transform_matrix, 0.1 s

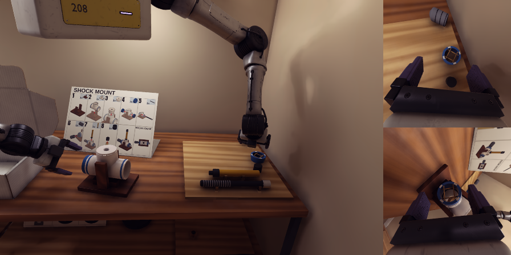R -91 -76 98, 14 74 -66, -40 65 64, 82. L 326 489 131, -20 70 -69, 95 31 4, 94. Base. Camera 657 -336 539, -58 71 -39, 76 65 6
right matrix: -0.906 -0.400 0.139 -0.091 -0.174 0.652 0.738 -0.076 -0.386 0.644 -0.660 0.098; gripper: 0.082
left matrix: -0.239 0.951 -0.198 0.326 0.648 0.308 0.697 0.489 0.723 0.038 -0.689 0.131; gripper: 0.094
base: 0.000 0.000 0.000

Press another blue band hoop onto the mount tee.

right matrix: -0.906 -0.400 0.139 -0.091 -0.174 0.651 0.738 -0.076 -0.386 0.645 -0.660 0.098
left matrix: -0.172 0.966 -0.192 0.340 0.626 0.258 0.736 0.519 0.761 0.006 -0.649 0.105
